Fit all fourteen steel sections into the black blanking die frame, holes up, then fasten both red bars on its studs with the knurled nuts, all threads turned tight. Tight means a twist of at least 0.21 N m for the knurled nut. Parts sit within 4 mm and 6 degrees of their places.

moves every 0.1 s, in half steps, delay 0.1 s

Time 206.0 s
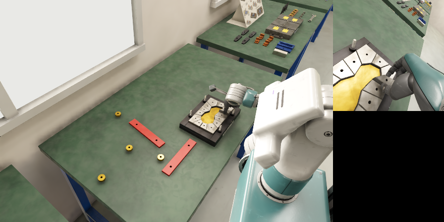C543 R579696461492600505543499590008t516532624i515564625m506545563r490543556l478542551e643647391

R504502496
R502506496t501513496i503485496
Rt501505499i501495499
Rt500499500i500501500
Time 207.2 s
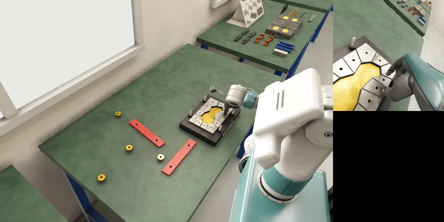C543 R579696460492600505544499590016t516526624i515571626m506545563r490543556l478542551e643647390

hold
R498490500
R498480498i500500499
R498468498t500499500i500499500m500499504r500499502l500499501
R500460498t499498500m500500506r500498506l501498505
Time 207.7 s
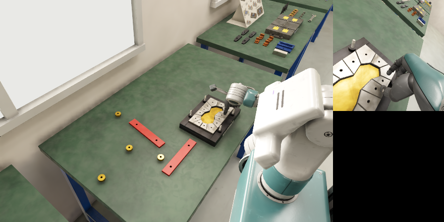C543 R579694460492600505544499590017t516526624i515571625m506545563r490543556l478542551e643646390

R500454498m500500506r500499504l500499504e500498502
R498456498i500499500m500500506r500498504l500499503e498500504
R498464498m500499504r500499505l500500502e498500504
R498474498m500499503
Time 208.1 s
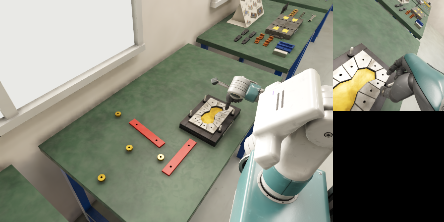C543 R580685460492600505543499590018t515524624i515571626m506544571r490540561l478540555e643646390

R498486498m500500502r500501503l501500502
hold
Rr500500501l500500502
Rm500500501l500500502
hold
Rt500496501i500505501m500500505
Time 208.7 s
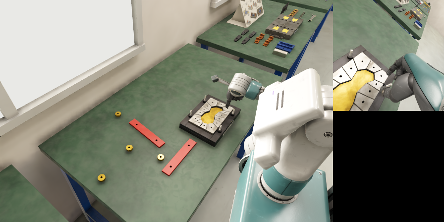C543 R580683460492600505544499590017t515524624i515570626m506543574r490540566l478540559e643645391

Rt500485503i502515502m499505523
Rt500474501i504526500m497528543
Rt500472499i508527498m498549542
Rt500479496i506519497m500550525
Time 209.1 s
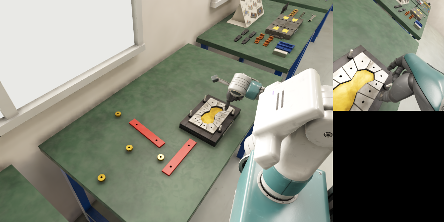C543 R579683460492600505543499590056t515504626i518592627m504559611r490540566l478540559e643645391

Ri504509498m503535507
Rt500495499m502518500
hold
hold
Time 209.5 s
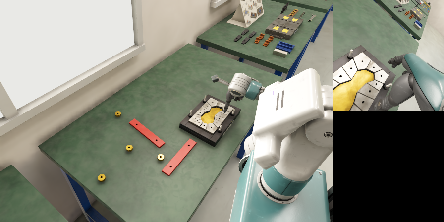C543 R579683460492600505543499590096t515488623i523606624m506605626r490540566l478540559e643645391

hold
B498497494
B493490480
B485480462
B479472446
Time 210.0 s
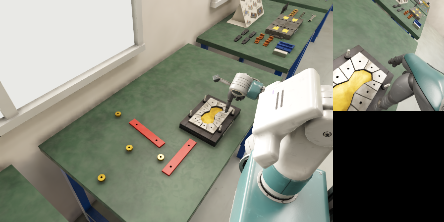C543 R583683460492600505545499589096t515488623i523606624m506606625r490540566l478540559e646645391

B475467437
B475467435
B477471442
B483478455
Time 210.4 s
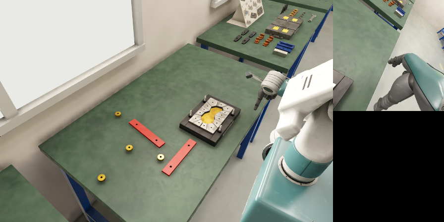C543 R624683464493600506560499580096t515488623i523606624m506606625r490540566l478540559e673645384

B490487474
hold
hold
hold
